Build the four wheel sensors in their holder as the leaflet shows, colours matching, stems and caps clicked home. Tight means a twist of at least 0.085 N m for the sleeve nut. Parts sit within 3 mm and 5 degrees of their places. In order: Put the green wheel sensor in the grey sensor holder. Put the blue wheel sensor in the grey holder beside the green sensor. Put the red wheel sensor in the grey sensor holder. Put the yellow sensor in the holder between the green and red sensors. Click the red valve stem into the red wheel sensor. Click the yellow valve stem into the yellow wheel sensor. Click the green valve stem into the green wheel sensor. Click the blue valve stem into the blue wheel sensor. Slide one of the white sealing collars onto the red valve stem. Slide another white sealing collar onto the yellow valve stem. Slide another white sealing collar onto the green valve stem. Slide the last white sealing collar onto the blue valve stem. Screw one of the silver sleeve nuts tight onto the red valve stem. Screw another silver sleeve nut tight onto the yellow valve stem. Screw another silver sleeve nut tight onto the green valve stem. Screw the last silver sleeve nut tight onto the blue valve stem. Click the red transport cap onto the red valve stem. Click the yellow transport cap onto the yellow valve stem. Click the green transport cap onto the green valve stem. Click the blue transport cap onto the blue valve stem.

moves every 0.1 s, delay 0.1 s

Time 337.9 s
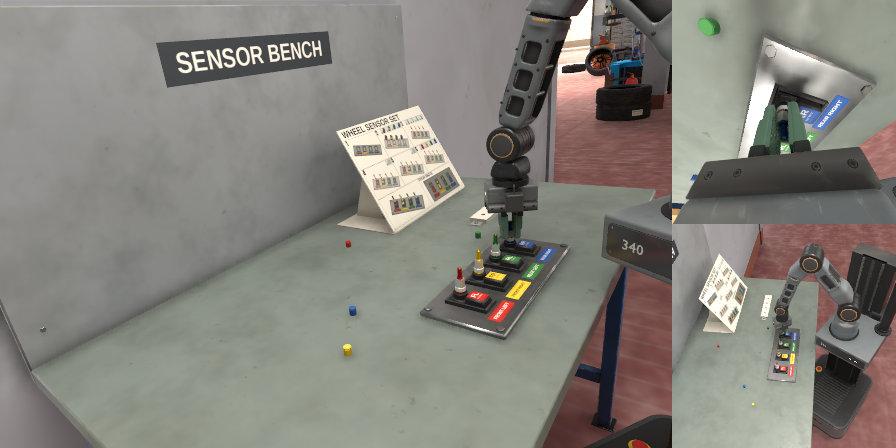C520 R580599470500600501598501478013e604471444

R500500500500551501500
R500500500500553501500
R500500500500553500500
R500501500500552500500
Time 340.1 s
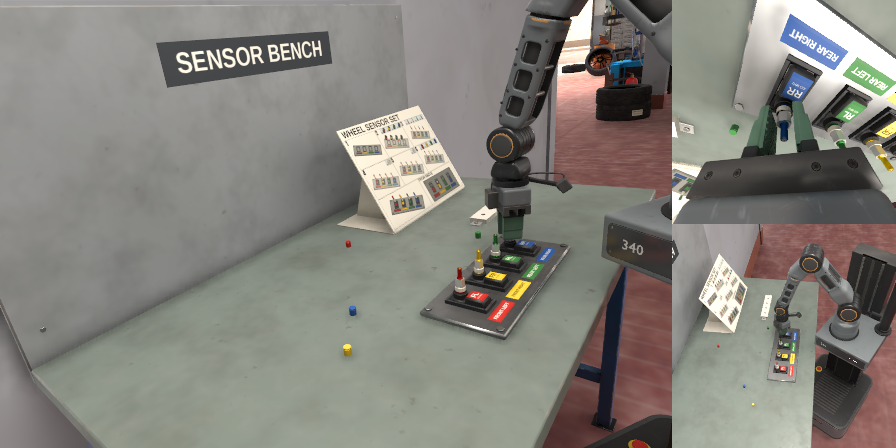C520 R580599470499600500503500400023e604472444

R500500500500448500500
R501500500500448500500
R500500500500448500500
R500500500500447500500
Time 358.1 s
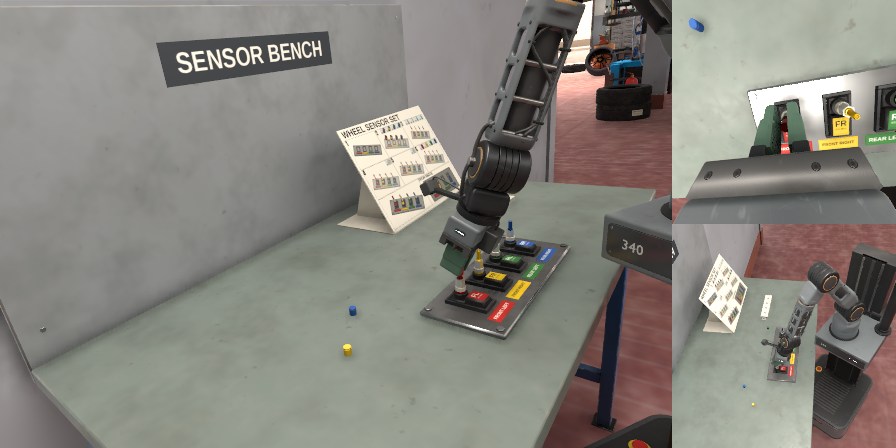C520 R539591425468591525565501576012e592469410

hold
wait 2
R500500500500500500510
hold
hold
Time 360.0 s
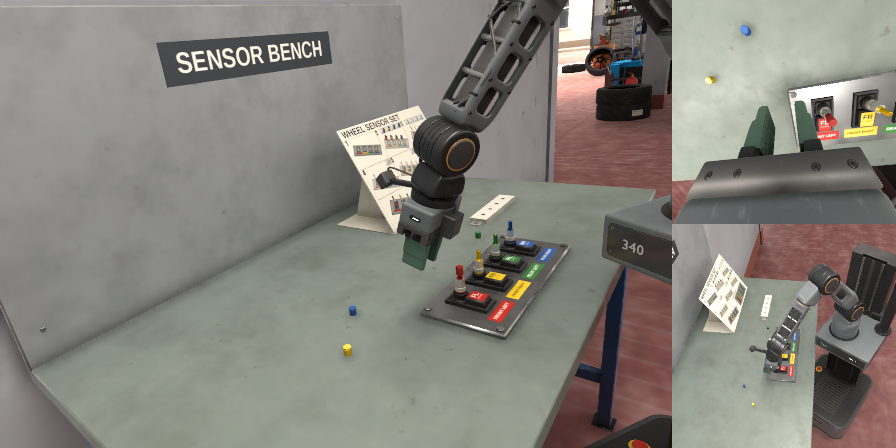C520 R521582415479596517565501576028e591470408

R460515475494500492500
R461520476494500492500
R462524477494500493500
R464524478494500494500
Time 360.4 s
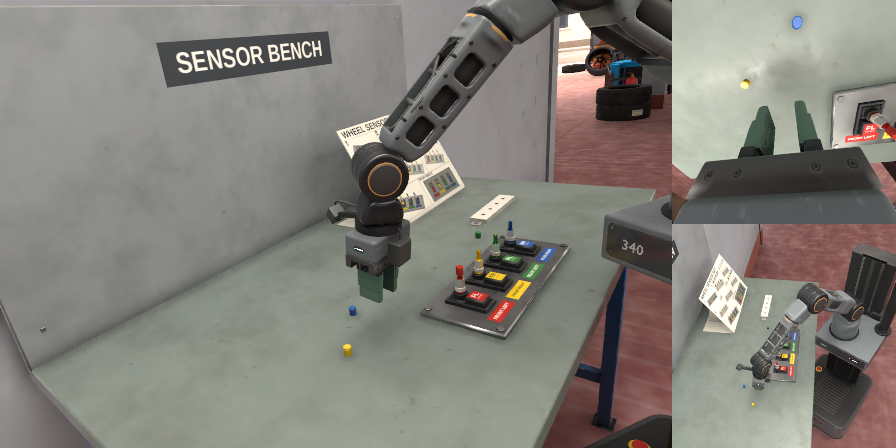C520 R505588405490599508565500576028e576485405

R470523482495500495500
R478521487497500496500
R487515493498500498500
R494508498
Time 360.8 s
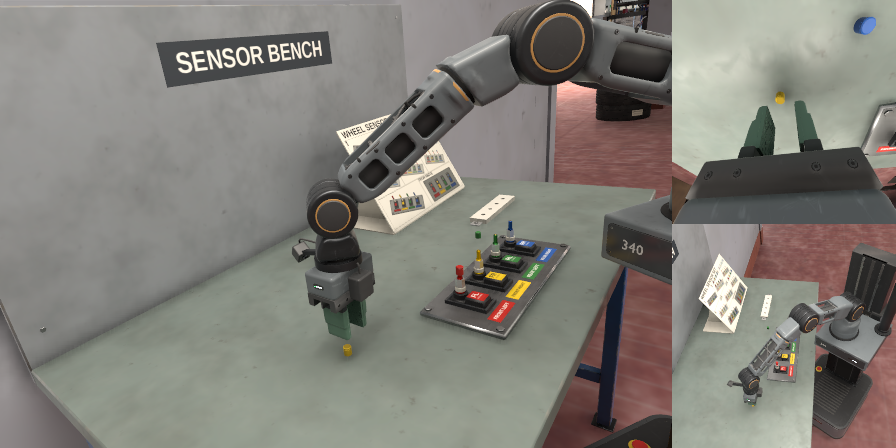C520 R491598397499600500564500576028e565504403

R499503500
hold
R500501500500500500500
hold
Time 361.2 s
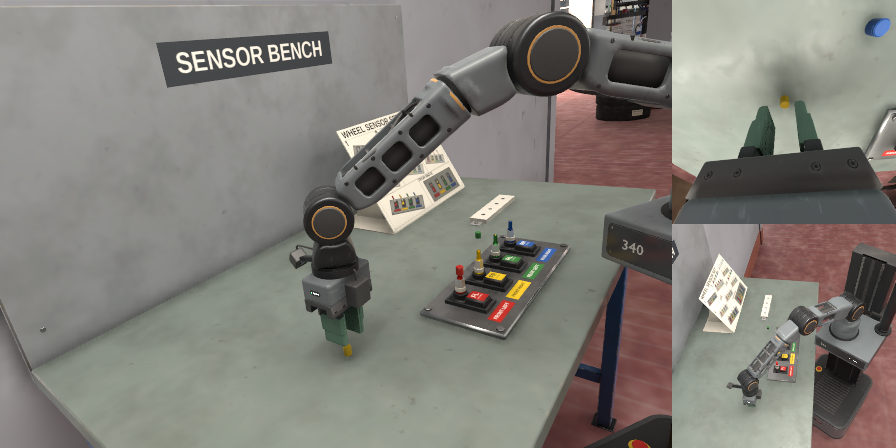C520 R490600397499600500565501576028e564508402

R500500501
hold
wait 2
R500503500
R500506500
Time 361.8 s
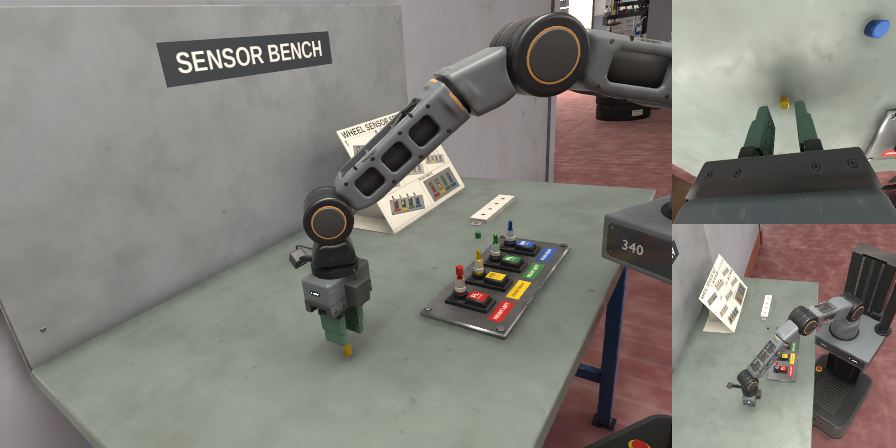C520 R490600397499600500565501576028e564508403

R500512500
R500517501
R500515501
R500510500
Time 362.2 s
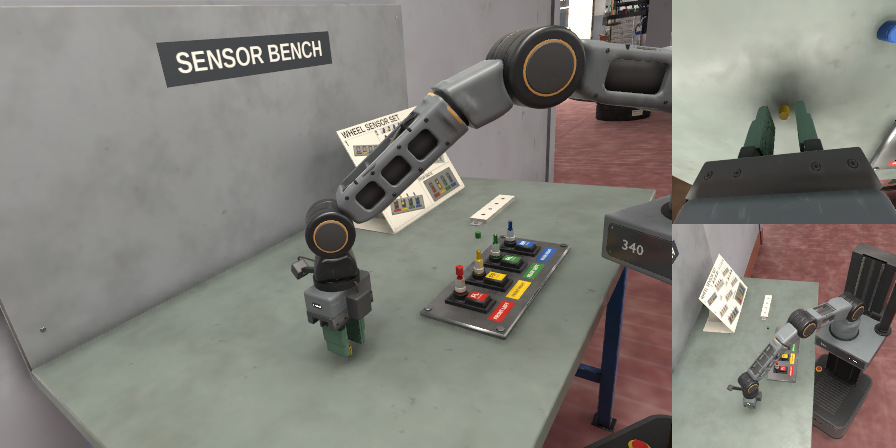C520 R490606397499600500565501576028e563511402

hold
R500501500
R500500500500501500472
hold
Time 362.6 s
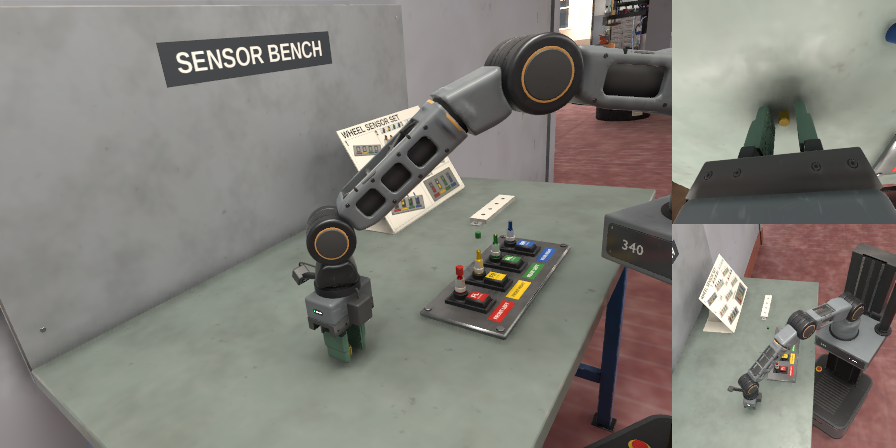C520 R490608397499600500565501576028e563513402

hold
hold
hold
hold
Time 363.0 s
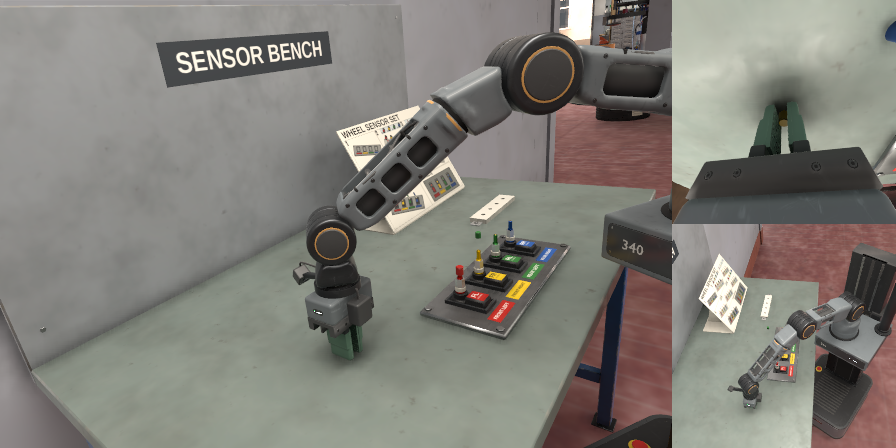C520 R490608397499600500565501576012e563513402

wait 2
R500497500
R500492501
R504483503
R509475506
R519472513
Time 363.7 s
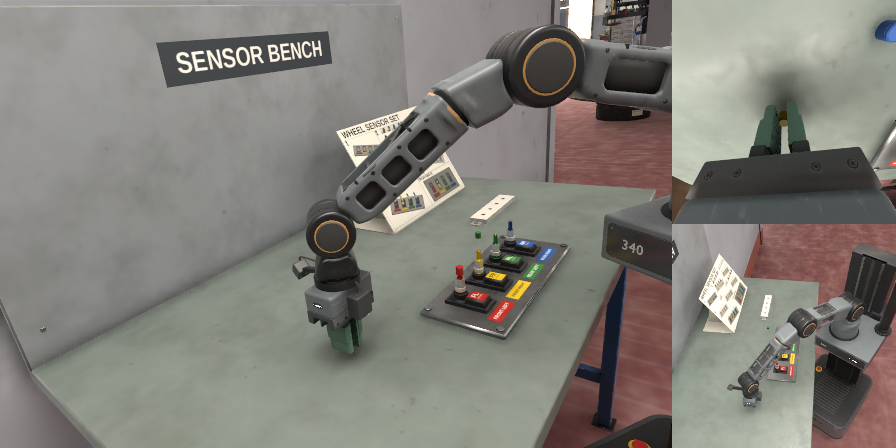C520 R491604398499600500565501576012e563509403

R528474520
R535476524
R538478526
R539480527501499499500
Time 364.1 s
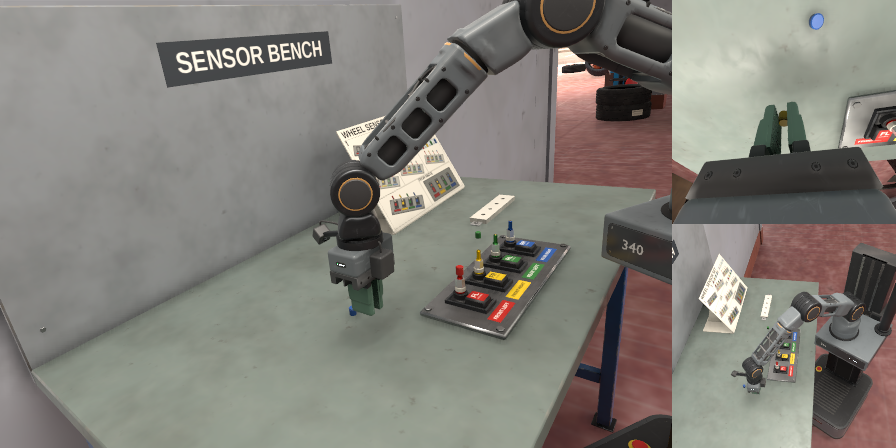C520 R503592405498600499565501576012e571492407

R539481528
R540484528
R541487528
R541492529
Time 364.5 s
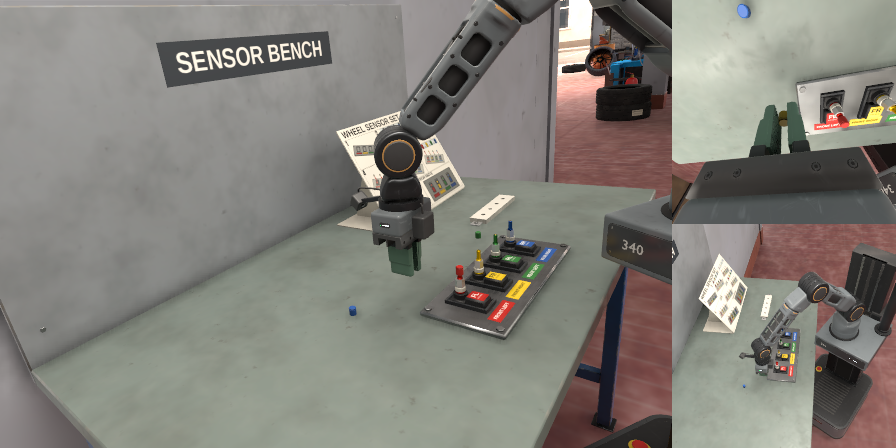C520 R520584417499600500565501576012e583477412

R542496530
R542498530
R542498529
R538501526
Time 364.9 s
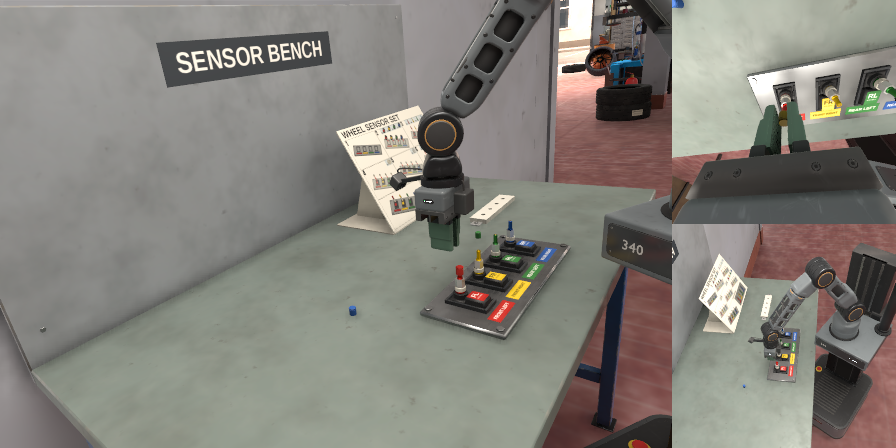C520 R537582428499600500565501576012e594468417

R531506522
R520511515
R510514507
R504511503
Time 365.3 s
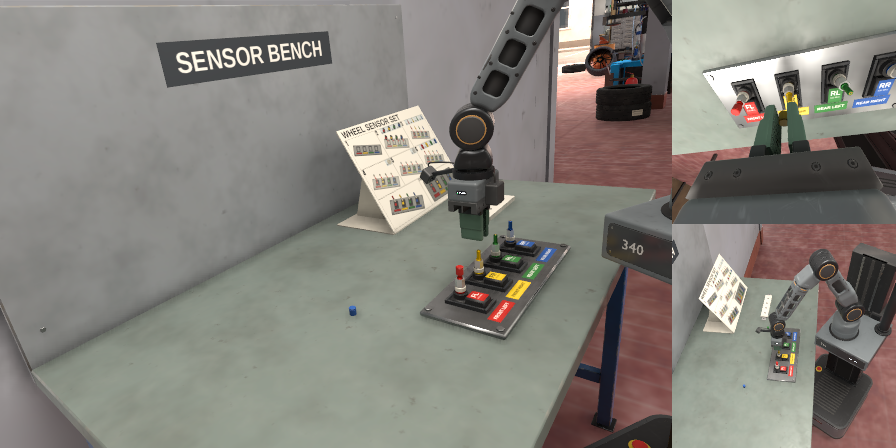C520 R553584438499600500565500576012e600465422

R501506501
hold
hold
hold
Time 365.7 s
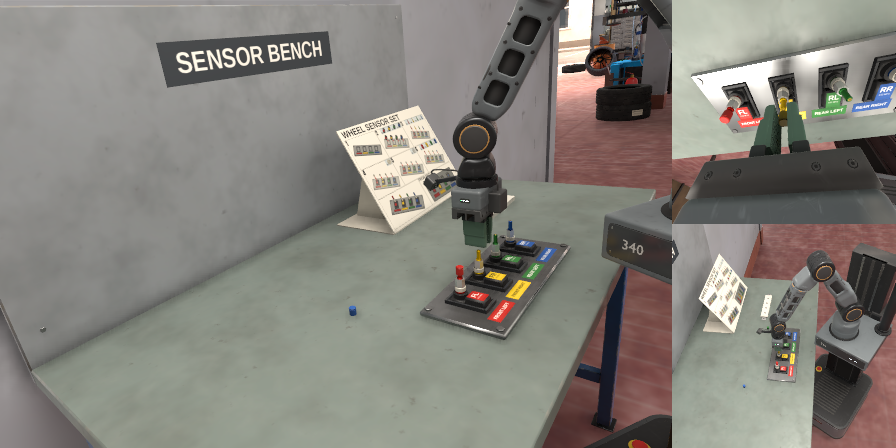C520 R554587439499600501565500576012e598466423

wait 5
R500501499
R500502499
R500504499
R500505500
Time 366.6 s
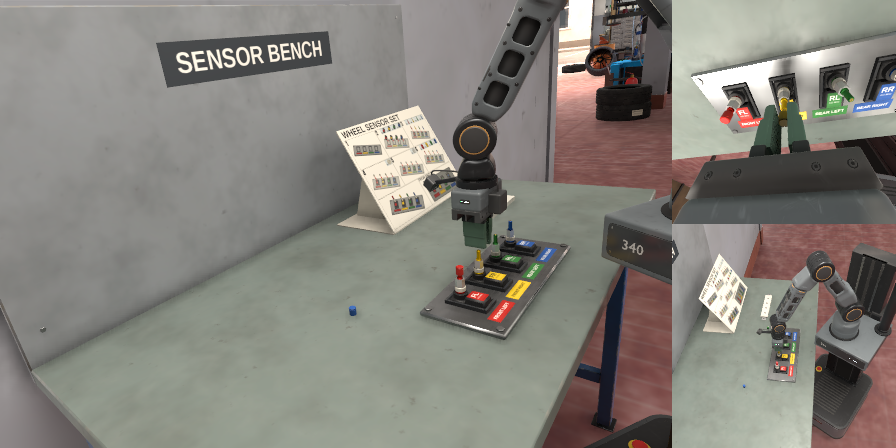C520 R554587439499600501565500576012e598466423

R500505500
R500505500
R500505500
R500505500
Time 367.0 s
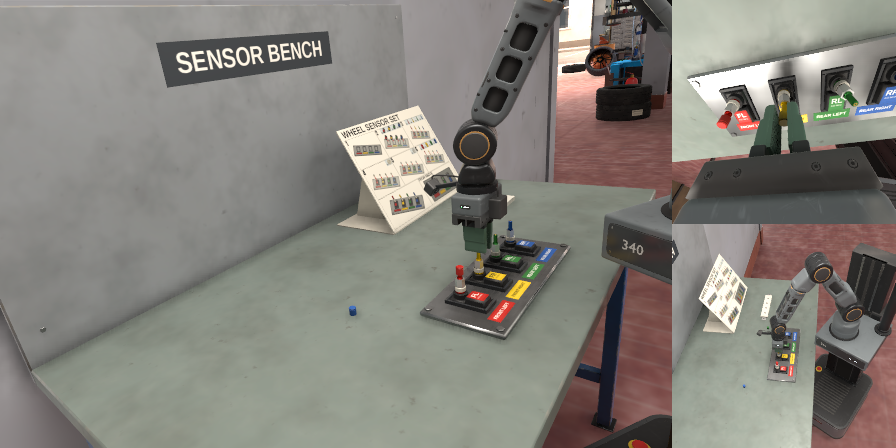C520 R554590439499600501565500576012e596468423

R500505500
R500505500
R500505500
R500505500
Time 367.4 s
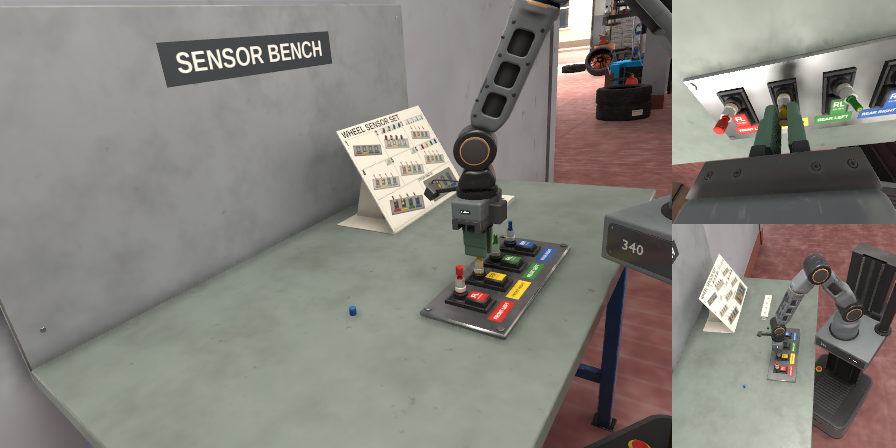C520 R554592439499600501565500576012e594469424

R500500500
hold
hold
hold
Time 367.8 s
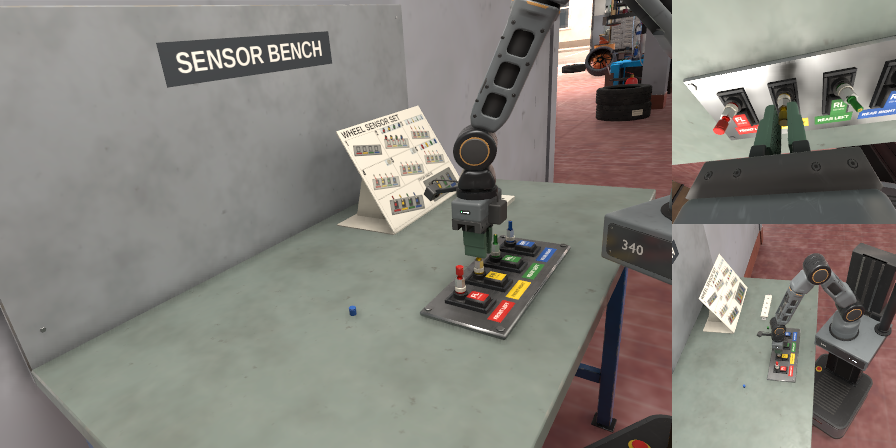C520 R554592439499600501565500576012e594469424

hold
hold
R500500500500500501510
hold
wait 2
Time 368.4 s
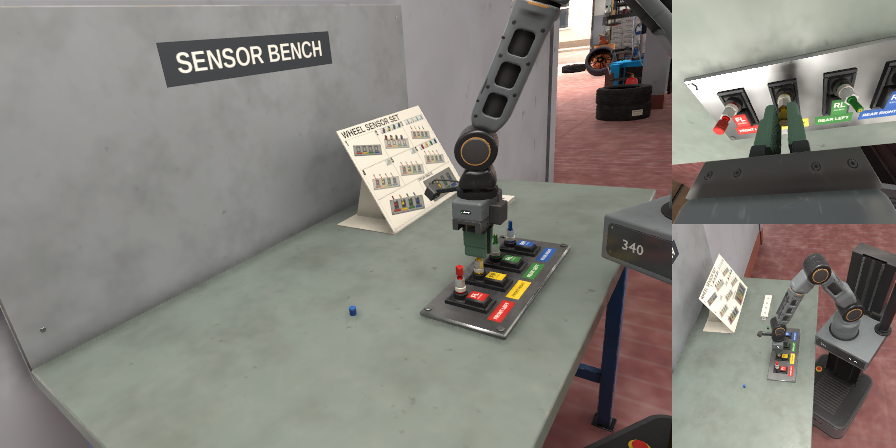C520 R554592439498600501565501576012e594469424

hold
hold
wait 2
R500497500500500500506
R500492500
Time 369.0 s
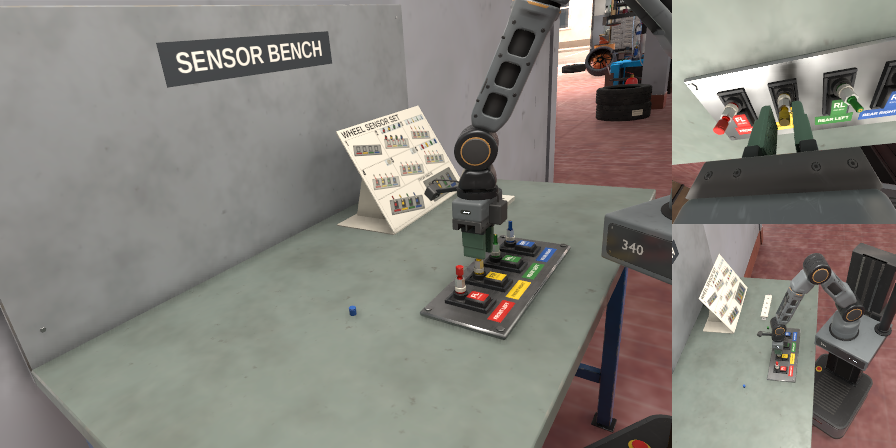C520 R554592439499600501565500576022e594469424

R501484503
R503477509
R506480522
R508487534
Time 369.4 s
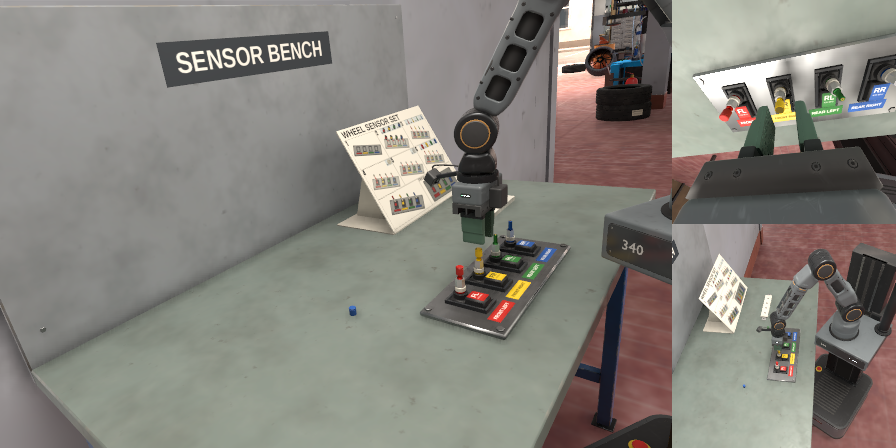C520 R555584442498600501565501576028e600465423

R510495544
R512501548
R512506549500500499500
R512511548
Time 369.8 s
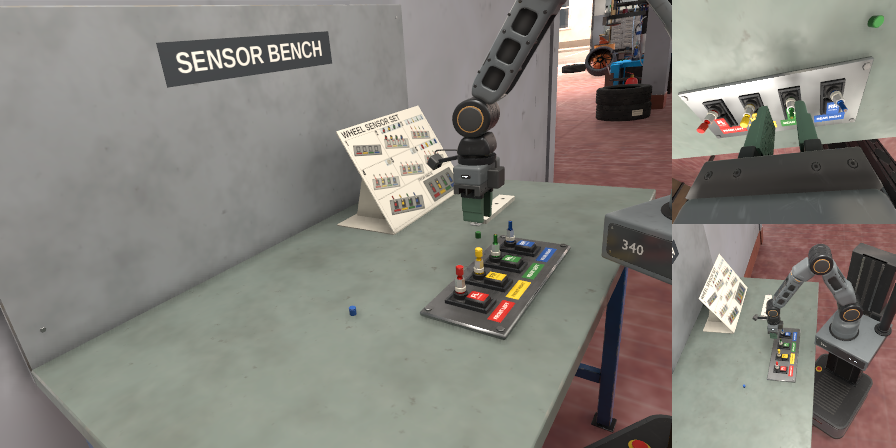C520 R561583461499600500565501576028e604465430

R512517547
R512521546
R511523544
R510524541
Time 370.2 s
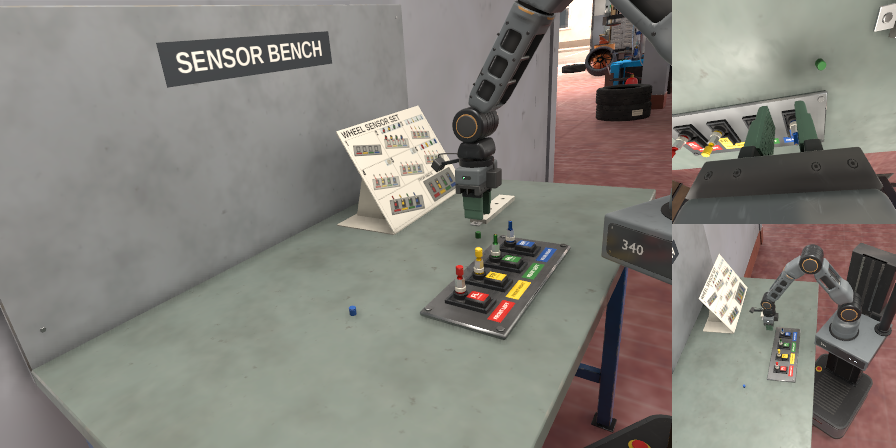C520 R566589479499600500565501576028e603472443

R508523532
R505519522
R503513512
R501507504
